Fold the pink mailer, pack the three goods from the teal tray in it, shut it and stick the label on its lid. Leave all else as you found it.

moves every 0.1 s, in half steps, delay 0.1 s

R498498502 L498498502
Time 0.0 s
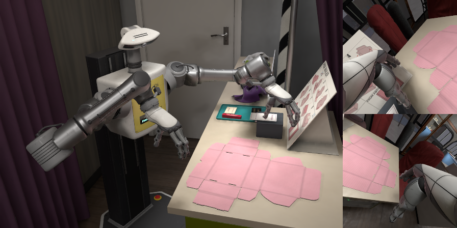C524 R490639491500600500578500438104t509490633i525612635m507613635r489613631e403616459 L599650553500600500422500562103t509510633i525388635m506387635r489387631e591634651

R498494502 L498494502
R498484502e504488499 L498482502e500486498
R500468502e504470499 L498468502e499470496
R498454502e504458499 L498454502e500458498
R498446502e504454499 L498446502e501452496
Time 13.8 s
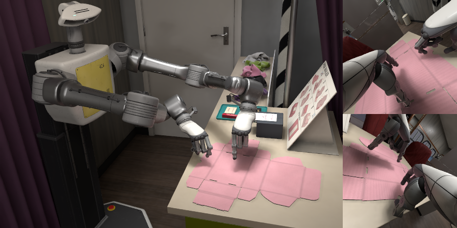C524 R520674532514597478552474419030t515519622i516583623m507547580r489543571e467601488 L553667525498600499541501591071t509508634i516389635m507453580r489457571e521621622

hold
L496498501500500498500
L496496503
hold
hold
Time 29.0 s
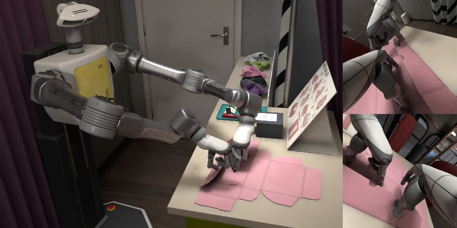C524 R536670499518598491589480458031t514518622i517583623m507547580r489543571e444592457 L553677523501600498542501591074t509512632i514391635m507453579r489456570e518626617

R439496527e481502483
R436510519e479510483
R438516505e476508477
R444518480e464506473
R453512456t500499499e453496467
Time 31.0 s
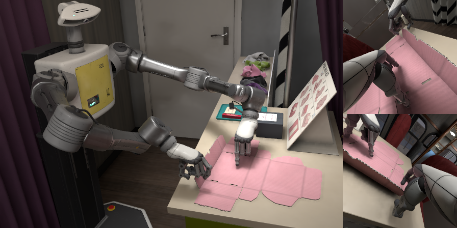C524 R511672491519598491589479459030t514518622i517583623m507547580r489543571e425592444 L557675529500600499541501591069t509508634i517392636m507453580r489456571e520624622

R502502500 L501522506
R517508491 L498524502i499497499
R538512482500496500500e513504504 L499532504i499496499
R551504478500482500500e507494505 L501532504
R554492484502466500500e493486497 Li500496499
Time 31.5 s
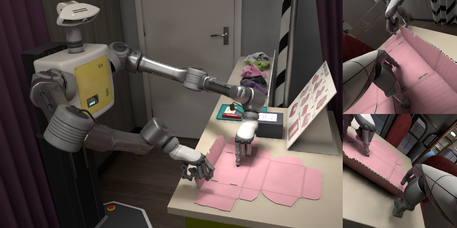C524 R514673489519598491589479460030t514518622i517583623m507547580r489543571e426593445 L558677531500600499542501591070t509509633i516392635m507453580r489456571e519626622

R550488495502456500500e491484495 L500532502500498502500i500496499
R545490505500452498500t500501500e495488497
R542492512500450498500e505492503
R539494517502448500500e509488505 Li499495498
R533496521502448500500e516488510
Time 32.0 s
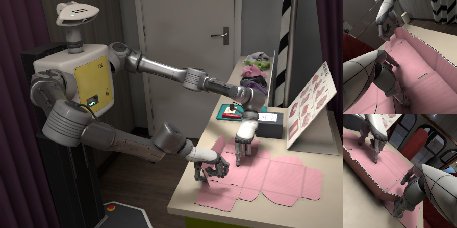C524 R526671489520598498598480496031t514518622i517583623m507547580r489543571e426589445 L558677531500600498541501591070t509509633i517391635m507453580r489456571e519626622

R526498528502448500500t501502499
R523500531502448500500
R523498531502448500500
R517502534500448500500
R510504539500450500500t500502500 Li499499500
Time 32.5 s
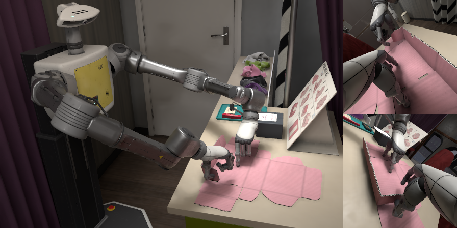C524 R533671496519598508589480540030t514518621i517583623m507547580r489543571e432585449 L558677531501600499541501591073t509509633i516388634m507453580r489456571e519626622

R508504541502450500500t500502501 Lt500498501
R504506542502450500500
R499506547500452500500 Li500500499
R491510552500454502500
R483514551500460502500 Lt501497501i500501500
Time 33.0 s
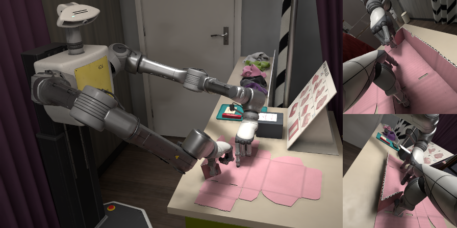C524 R534672507514598516562479575029t515519622i517583623m507547580r489543571e442584456 L558677531501600499541501591073t509509633i516388634m507453580r489456571e519626622

R481514539500472502500 Li500503501
R498502498500500500500 Li500505502
R517488453500528500500t500499500 Lt501496501i500508502
R515486425502544500500t500499500 Li500510503
R503492423502548500500 Lt501495501i500512503
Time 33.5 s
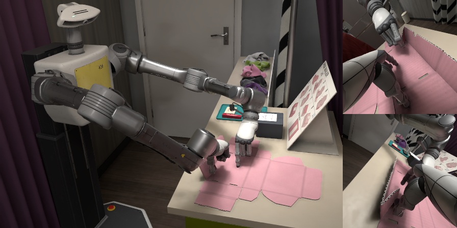C524 R532673510511598517554480582029t515520622i517583623m507547580r489543571e445584458 L558677531501600499541501591073t509510633i516388634m507453580r489456571e519626622

R497500424502546500500 Lt501494502i500513503
R505504426502538498500 Lt501493502i500514503
R529506423501526496500 L501532508i501515503
R553506419503516495500 Lt501492502
R566508424503510495500 Lt501491503
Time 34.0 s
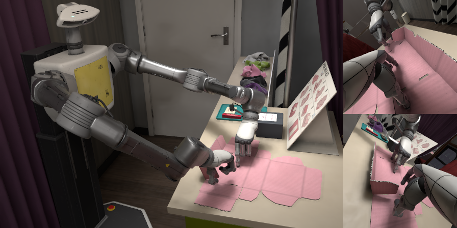C524 R535672489518597514578477558029t515519622i517583623m507547580r489543571e434587450 L558677530500600498541502591074t509511633i516389634m507453580r489456571e519627622

R569510431501506496500 Lt501490503
R568512438
R563510446 Lt502490503
R542506470
Lt502489503
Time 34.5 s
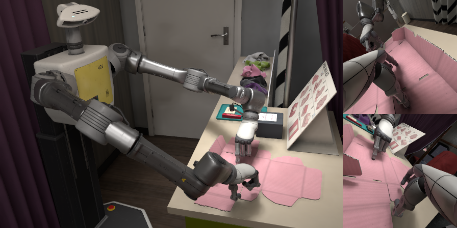C524 R551674471521597515580474554029t515519622i517583623m507547580r489543571e445596458 L558677530500600498541502591073t509511633i516389634m507453580r489456571e519627623

R502500500
Lt502488503
R502504502
R503516504 Lt502487503
R503526506
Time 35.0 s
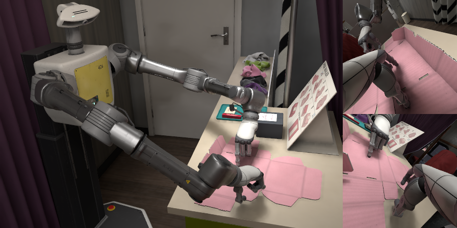C524 R553675469522597515580474554029t515519622i517583623m507547580r489543571e446598459 L558677530501600498541501591073t509511633i516389634m507453580r489456571e519627622

R503522506
R505512507 Lt502486504
R505504509t500499500
R506504513
R506504515 Lt502485504
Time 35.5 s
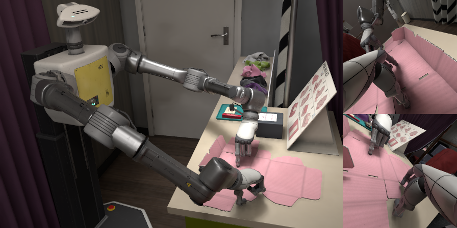C524 R554678471522597515580474554030t515519622i517583623m507547580r489543571e447601460 L558677531501600498541501591073t509510633i516389634m507453580r489456571e519626622

R506504515
hold
R503504508
R503502508 Lt502485503
R503500508t501503501
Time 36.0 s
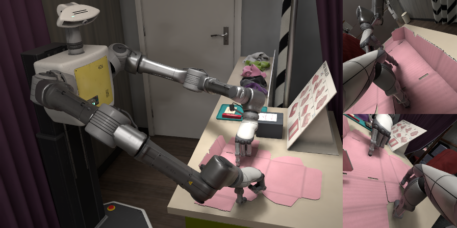C524 R555678472521597514580474554032t514516622i517583623m507547580r489543571e448600461 L558677531501600498541501591072t509509633i516389634m507453580r489456571e519626622

R501496506
R501494506t501505500
R503490506 Lt503484504
R503486508t501506499
R503480510 Lt503483504
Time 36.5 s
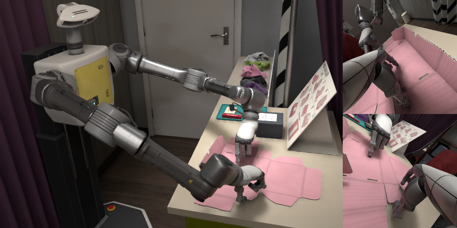C524 R555676473522597514580474554033t514516623i517583623m507547580r489543571e448599461 L558677531501600499541501591072t509510633i516389634m507453580r489456571e519626622

R504476512t501507499
R506474515t502508499
R509474519
R509476521t502508499
R509480523t502509499 Lt503483503
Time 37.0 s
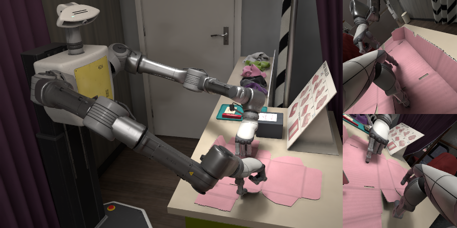C524 R556670474522597514580474554032t514516622i517583623m507547580r489543571e447594460 L558677531501600498541501591072t509509633i516389634m507453580r489456571e519626623

R512482525
R512486527
R515488534502498500500t501508499 Lt503482503
R518490540504494497500t501506500
R519496544507492491500 Li501516504
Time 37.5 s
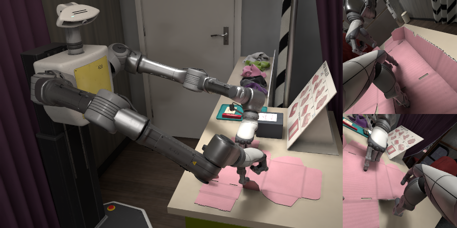C524 R558664480522597515580474554026t515523620i517583623m507547580r489543571e449590462 L558677531501600499541501591072t509509633i516388634m507453580r489456571e519626622

R516504542510490486500t500501501 Lt503482504
R514514540515488482500t500498502
R514520538519488477500t499495502
R514528538522488472500t499492502
R512528539524488472500t499494501
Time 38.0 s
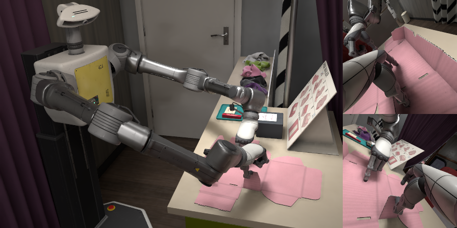C524 R562665491533590528569456558025t515523622i517583623m507547580r489543571e449600462 L558677531501600499541500591071t509508634i516388634m507453580r489456571e519626622

R511536535521492477500t499495501
R510536527516494484500 L499532506
R499504496503500495500
R484468462493506507500t500499500
R472462435488508514500
